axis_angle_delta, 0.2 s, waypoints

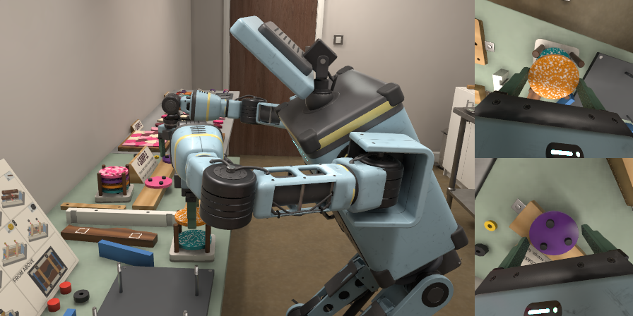R 525 -595 44, -2 0 -100, -79 61 1, 104. L 451 57 103, 0 0 -100, 8 100 0, 91. Base. Camera 448 1102 604, -10 -94 -32, -100 10 2

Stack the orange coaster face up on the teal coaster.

right position: 0.0 0.0 -0.2; rotation: 0.02 -1.00 -0.01 0.1
left position: 0.0 0.0 -1.5; gripper: 8.1
base: 0.0 0.0 0.0
